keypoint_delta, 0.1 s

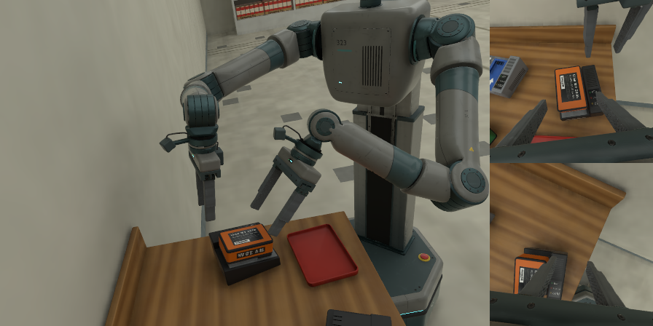R -186 538 732, -16 99 -6, -35 0 94, 63. L -40 553 685, -63 74 -23, -34 0 94, 103. Camera 684, -8 50 86, 99 16 0

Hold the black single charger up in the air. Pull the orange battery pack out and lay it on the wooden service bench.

R498531471500500499500500499 L486520493499499499499499499
